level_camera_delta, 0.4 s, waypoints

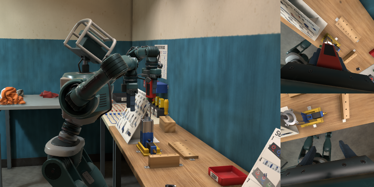R -41 291 1571, 1 100 1, 24 1 -97, 76. L 61 236 1765, -1 100 0, 65 1 -76, 42. Base. Camera 548, 0 14 99, 100 -2 0

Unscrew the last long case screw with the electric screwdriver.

R543513578499500501500 L559469547500479499490 B500500500
